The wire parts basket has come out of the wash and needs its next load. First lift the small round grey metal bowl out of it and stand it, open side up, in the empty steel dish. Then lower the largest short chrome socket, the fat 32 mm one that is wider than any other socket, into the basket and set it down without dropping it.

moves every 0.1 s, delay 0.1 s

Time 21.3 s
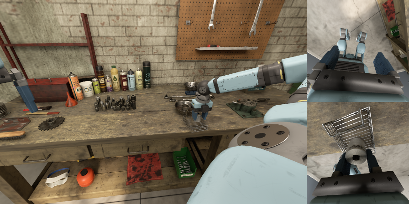C529 R564614392500600499599500512044e630520336 L434534287500600500563500578094e374501208

R500515499
R500510499
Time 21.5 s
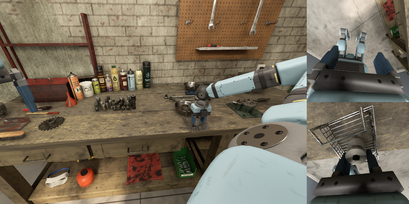C529 R564619392500600499599500512044e629521337 L434534287500600500563500578094e374501208

R500504500
R500501500
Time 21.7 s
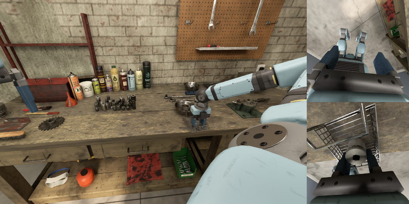C529 R564620392500600500599500512045e629521338 L434534287500600500563500578094e374501208

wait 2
R500502500500500500510
R500502500500500500508
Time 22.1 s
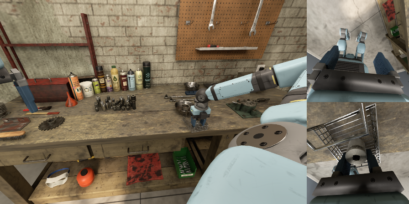C529 R564620392500600500599500512044e629521338 L434534287500600500563500578094e374502209

hold
hold
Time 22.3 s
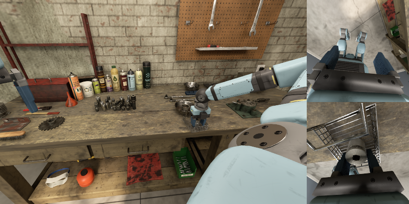C529 R564621392500600500599500512054e629522338 L434534287500600500563500578094e374502209

R500494500
R500483500
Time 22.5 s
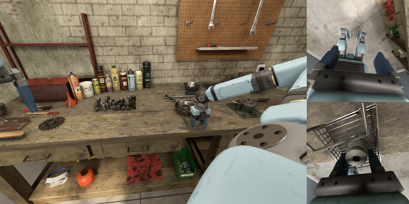C529 R563621392500600500599500512052e629521338 L434534287500600500563500578094e374501208

R500469500e507494487
R500457500e509492483
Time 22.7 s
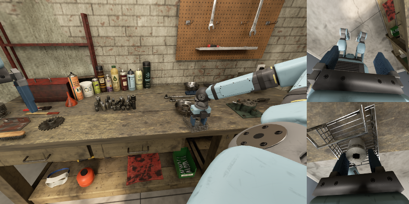C529 R564616392500600500599500512052e631520335 L434534287500600500563500578094e374502208

R499450498e509489481
R498448494e509488480
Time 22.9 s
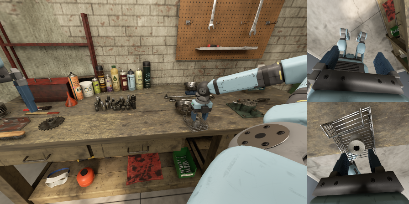C529 R564608392500600500599500512052e632518333 L434534287500600500563500578094e374501208

R496451487
R494457478
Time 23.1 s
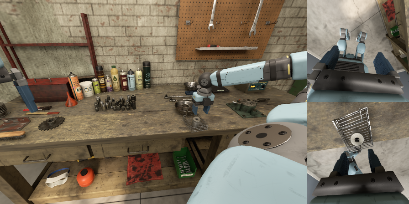C529 R563594390500600500599500512052e635515326 L434534287500600500563500578094e374501208

R493467475
R494478479
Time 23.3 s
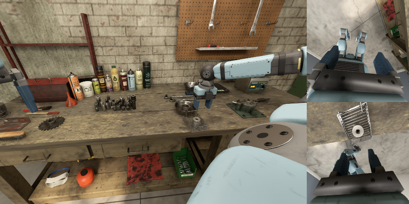C529 R562585385500600500599500512052e636512322 L434534287500600500563500578094e374501208

R496489487
R499496495
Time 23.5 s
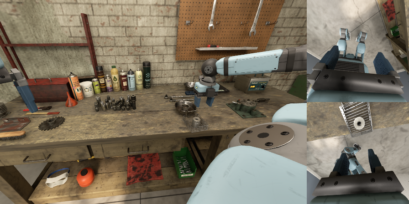C529 R560581381500600500599500512052e637511320 L434534287500600500563500578094e374501209

R500500499
hold
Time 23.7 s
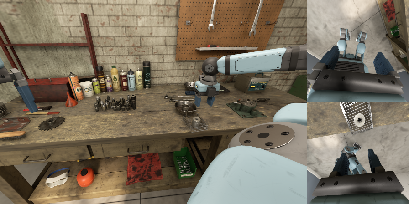C529 R560580380500600500599500512052e637511320 L434534287500600500563500578094e374501208

hold
hold
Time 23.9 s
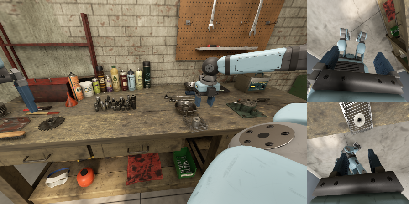C529 R560580380500600500599500512052e637511320 L434534287500600500563500578094e374501208

hold
hold
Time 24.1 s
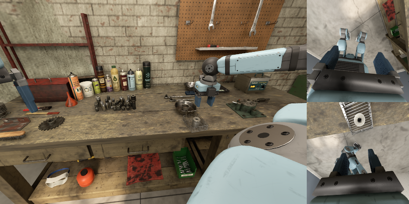C529 R560580380500600500599500512052e637511320 L434534287500600500563500578094e374501209

hold
hold
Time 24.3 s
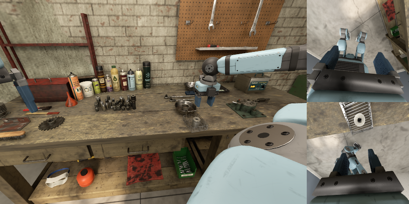C529 R560581380500600500599500512052e637511320 L434534287500600500563500578094e374501208

hold
hold
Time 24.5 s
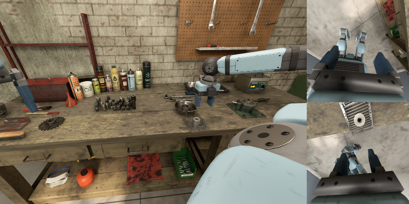C529 R560581380500600500599500512052e637511320 L434534287500600500563500578094e374501208

done
